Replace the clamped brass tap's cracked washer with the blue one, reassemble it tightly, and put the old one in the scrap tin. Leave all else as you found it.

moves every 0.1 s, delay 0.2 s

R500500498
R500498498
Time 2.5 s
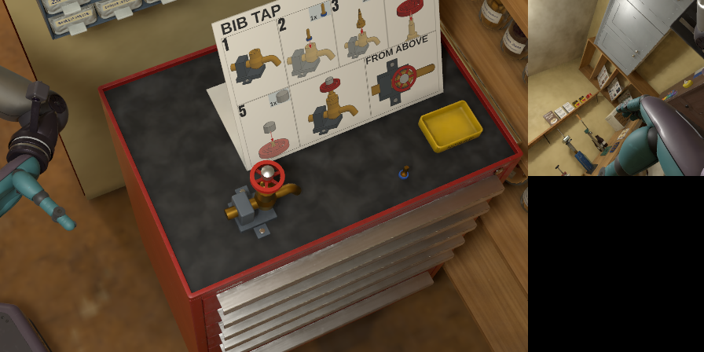C565 R430751343552493415418471451096t515488623i521606624m504606625r487607622l472604602e365703405

R500493499e500493500
R499485499e500485500
R499477499e500478500
R499471498e498473499
R500470498e498473499
R500472498e499474499
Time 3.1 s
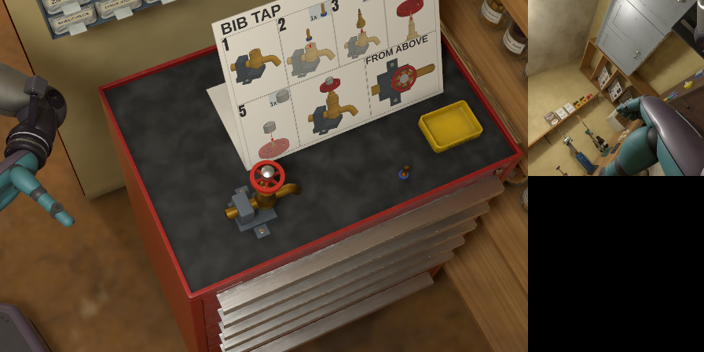C565 R430745343552493415418471451096t515488623i521606624m504606625r487607622l472604602e364696405

R500475499e500476500
R500476499e500476500
R499476498e500476500
R499476498e500476500
R499476498e501477501
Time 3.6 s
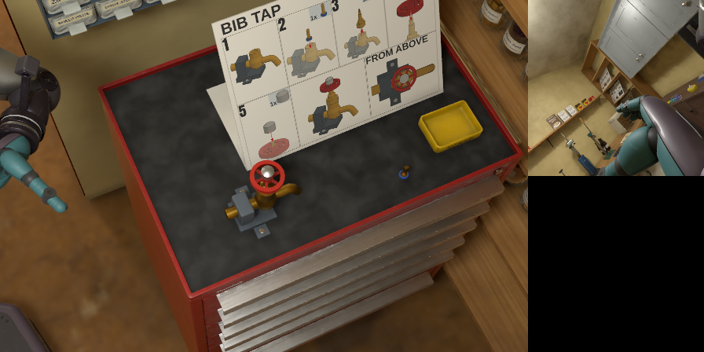C565 R430733343552493415418471451096t515488623i521606624m504606625r487607622l472604602e364684405

R500475499e501476501
R500475499e501475501
R500475498e501475501
R500479498e502478502
R499485498e503484502
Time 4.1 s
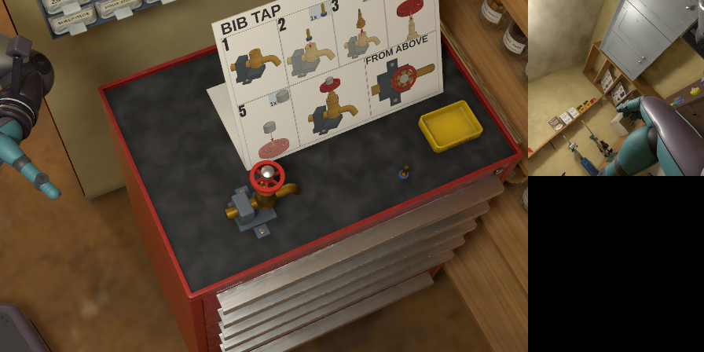C565 R430722343552493415418471451096t515488623i521606624m504606625r487607622l472604602e364673405

hold
hold
R500499498
hold
hold
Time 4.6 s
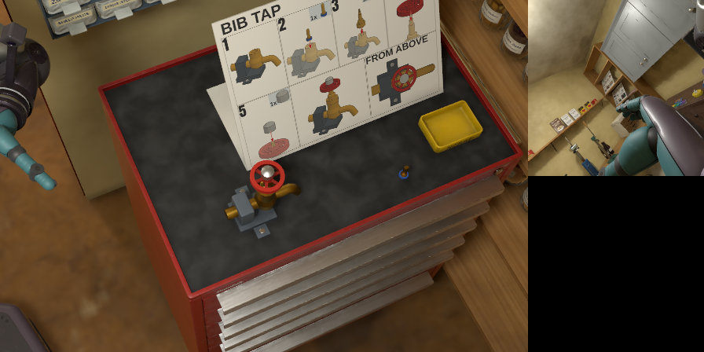C565 R430717343552493415418471451096t515488623i521606624m504606625r487607622l472604602e365669405

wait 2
R500501497501500500500
R500503495503500502500
R501507491505500503500
R502511488507500505500e507492490
R503516484510500506500e510490486
R504520482512499508500e511487481
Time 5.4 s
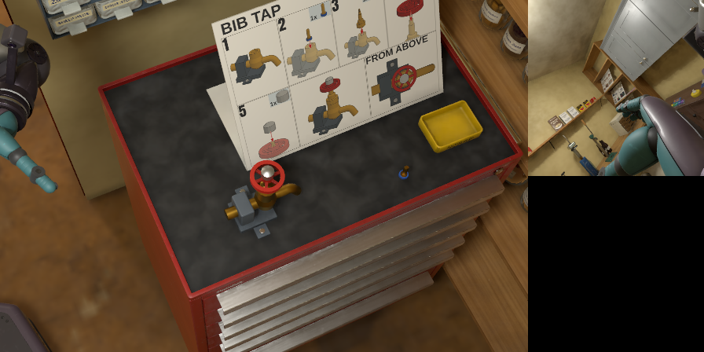C565 R430719341553498415418471450096t515488623i521606624m504606625r487607622l472604602e366668404

R504524480515499508500e512485478
R504527479518498508500e512483474
R503530479520498508500e512481470
R503533479522497507500e512480467
R503535480525497505500e511480464
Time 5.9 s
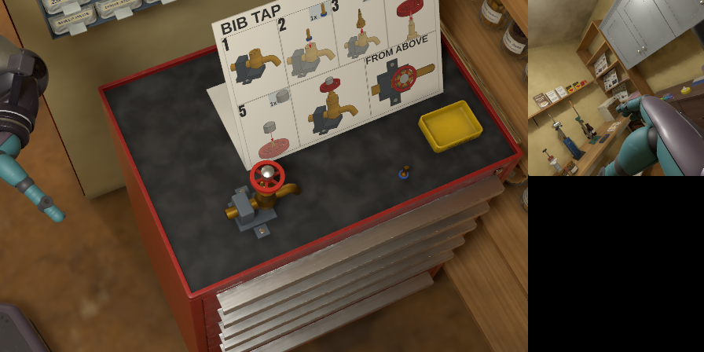C565 R432730334553522418422473443096t515488623i521606624m504606625r487607622l472604602e371661394

R503537480527498503500e510480461
R503537482529498500500e508480459
R503537483530499496500e506481457
R503535486531500493500e503481456
R504533488532502489500e500482455
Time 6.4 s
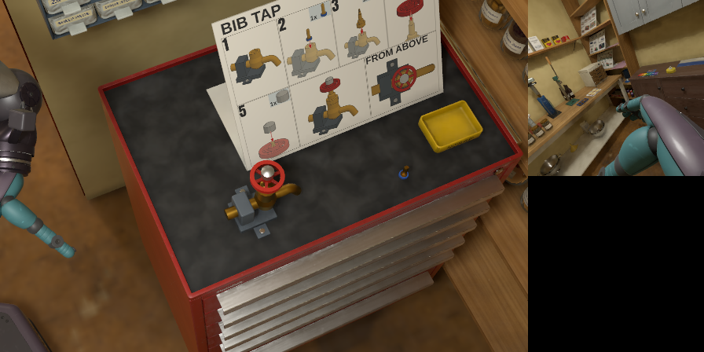C565 R434748326554554435426494433096t515488623i521606624m504606625r487607622l472604602e376652377

R506528492533503486500e496482455
R508523496534504483500e492483455
R510518501535505480500e488484457
R513514507536508476500e486486460
R515510514537511474500e486489464
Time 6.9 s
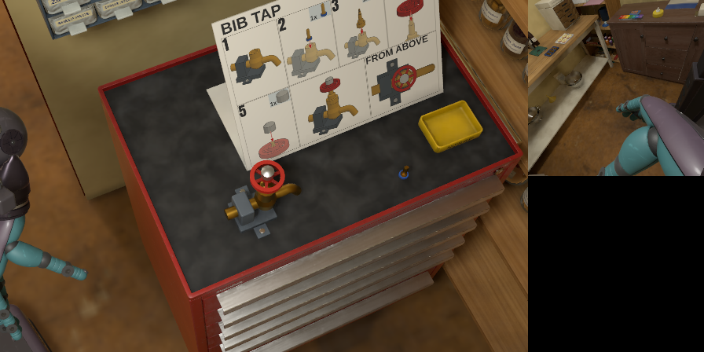C565 R438763323565567464427541445096t515488623i521606624m504606625r487607622l472604602e374645357

R516506522539515473500e488491469
R517502529540518472500e490494473
R517498533542522472500e494496477
R517495535544525474500
R516491536546529476500
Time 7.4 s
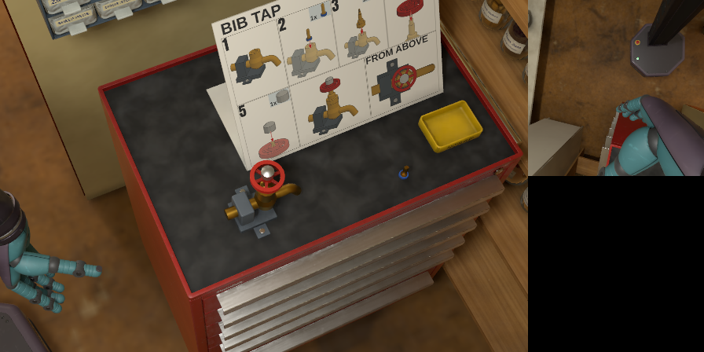C565 R446766333585550483449586497096t515488623i521606624m504606625r488607622l472604602e370641344

R515488536548532478500
R512486537551534480500
R509485538554535483500
R503486540556535487500e512506495
R498488540556534491500e513506500
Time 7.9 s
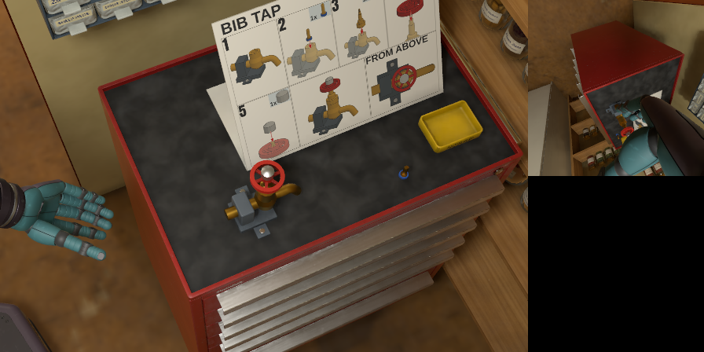C565 R453760349589535470497569573096t515488623i521606624m504606625r488607622l472604602e371642338

R493491540554531495500e514507503
R489494537551528498500e514507504
R486495535548524499500e513507506
R484496532544522501500e513507508
R484496529541520501500e512507509
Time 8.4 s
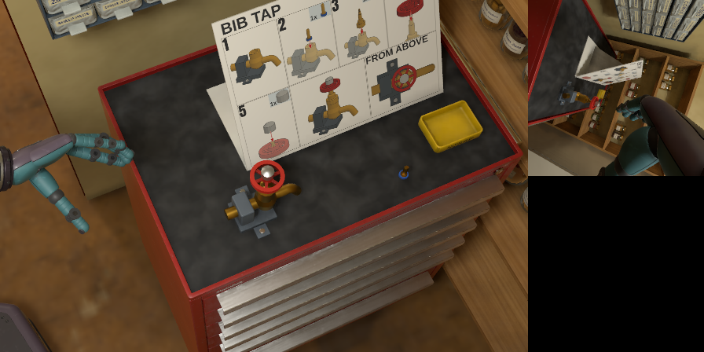C565 R451756366576555465545494589096t515488623i521606624m504606625r488607622l472604602e377645339

R483497525538518502500e511506509
R483497521535516501500e510506509
R484497517532515501500e509506509
R484497514528513501500e508505509
R486496511525512501500e507504508
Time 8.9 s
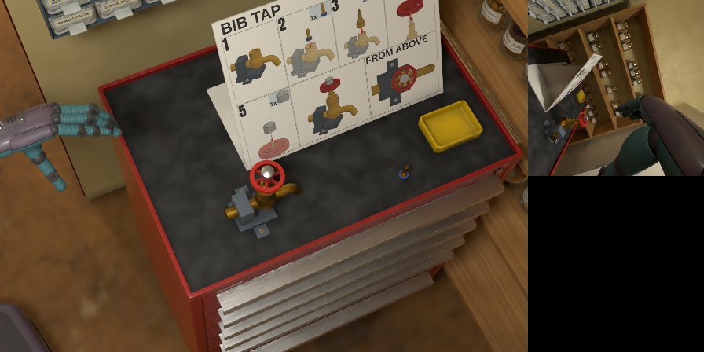C565 R444756379566573484568450553096t515488623i521606624m504606625r487607622l472604602e381647343

R487496508522510501500e506503507
R488497506519509501500e505504507
R490497504516508500500e504503506
R491497503513507500500
R493497502510505500500
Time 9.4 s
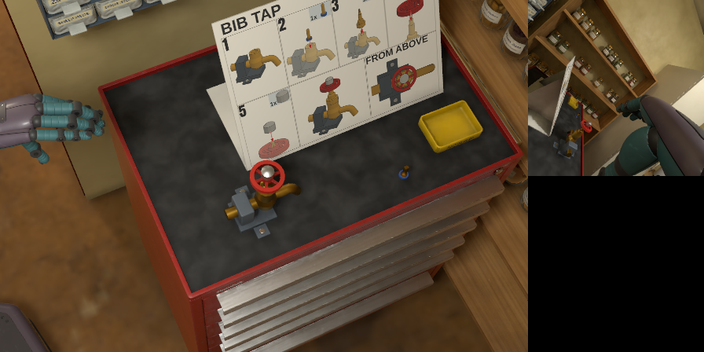C565 R438754384564577500575438520096t515488623i521606624m504606625r488607622l472604602e384649346

R495498501507503500500
R497499500504502500500
hold
hold
hold
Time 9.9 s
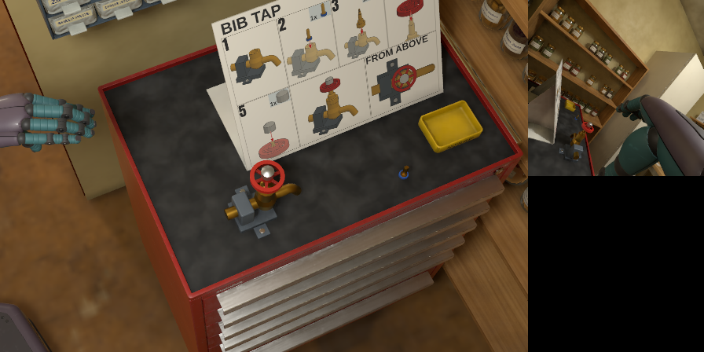C565 R436754385564577506576436507096t515488623i521606624m504606625r488607622l472604602e385650346

hold
hold
R498499498
hold
hold
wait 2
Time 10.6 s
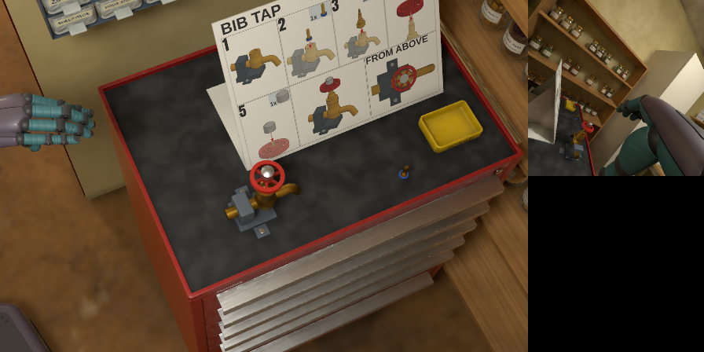C565 R435754385564577506576436507096t515488623i521606624m504606625r487607622l472604602e384650346

B500499501
B500495504
B499489508
B499483512
B499477516
B499472520
